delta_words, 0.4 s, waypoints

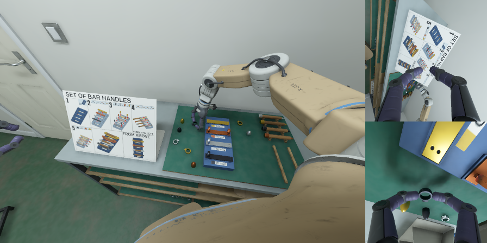R 70 578 481, -22 97 -6, 29 0 -96, 25, tips 0 -22 130, 0 19 130. L -438 281 202, 22 67 71, -34 -64 70, 14, tips 0 16 146, 0 -15 147. Base. Head -26 49. Camera 1411, 0 75 66, 100 0 0

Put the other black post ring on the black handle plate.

R right 4 up 40 near 6 tipnear 6 cw 24 tipleft 6 close 15t500502499i500497499 L right 0 tipaway 0 close 1t500500500i500500500 B500500500
